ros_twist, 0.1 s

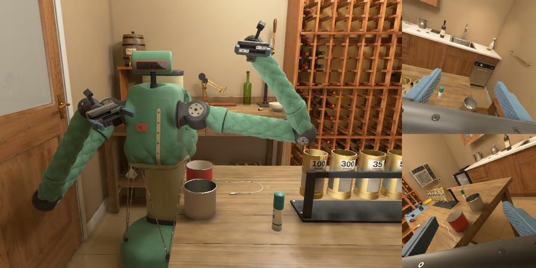R 619 54 1070, 58 81 -10, 78 -58 -24, 110. L 529 506 1301, 99 -3 -13, -2 -99 10, 91. Camera 1489 478 1259, -96 -14 -25, -15 99 0

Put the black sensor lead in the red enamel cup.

right_twist: {linear: {x: 0.000, y: 0.000, z: 0.000}, angular: {x: 0.00, y: 0.00, z: 0.00}}
right_gripper: {position: 0.110}
left_twist: {linear: {x: 0.060, y: -0.026, z: -0.049}, angular: {x: 0.07, y: 0.26, z: 0.15}}
left_gripper: {position: 0.091}
